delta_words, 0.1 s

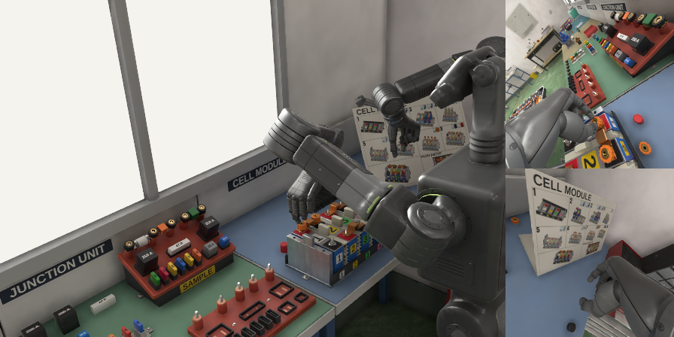R 399 671 1529, 0 100 0, 68 0 73, 21, tips 15 22 124, 15 72 126, 6 44 74, -10 41 66, -22 39 59. L 73 730 1263, 0 100 0, 70 0 72, 1, tips 15 -35 124, 16 -58 126, 7 -44 74, -10 -40 66, -22 -39 59. Base. Camera 1724, -3 41 91, 100 8 0

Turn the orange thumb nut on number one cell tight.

R right 0 close 1t500500500i499500500m500500499r500500500l500500500 L left 1 down 9 near 1 cw 7 open 1t500500501i500499500m500500500r500500500l501500499 B500500500
